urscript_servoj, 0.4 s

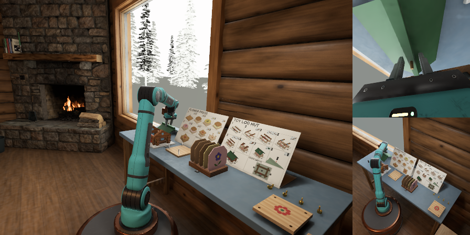R joints -34 14 93 17 59 -54, 675 487 73, 6 34 -94, -99 16 0, 38. Base. Camera -448 -938 540, 63 74 -21, 76 -64 3
servoj([-0.5994, 0.2440, 1.6288, 0.2953, 1.0298, -0.9338])
rq_move(166)
set_base([0.000, 0.000, 0.0000])

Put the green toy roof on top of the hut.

servoj([-0.5997, 0.2447, 1.6269, 0.2944, 1.0323, -0.9323])
rq_move(254)
